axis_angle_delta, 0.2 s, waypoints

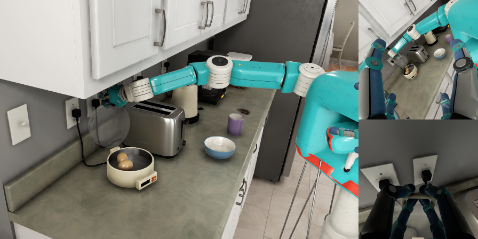R 685 -609 275, 41 -81 -43, -77 -5 -64, 13, tips 0 -16 123, 12 0 124, 0 10 123, -10 0 123. L 288 113 476, 2 -98 -19, -98 -6 21, 126, tips 0 73 123, 73 0 123, 0 -73 123, -73 0 123. Camera 894 506 726, -39 -82 -42, -92 39 8

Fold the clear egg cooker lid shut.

right position: -0.9 1.7 0.0; rotation: 0.89 0.46 0.01 0.9; gripper: 0.3; thumb: 0.0 0.9 -0.3; index: -0.7 0.0 -0.5; middle: 0.0 -0.4 -0.4; ring: 0.4 0.0 -0.4
left position: 0.0 -0.1 0.0
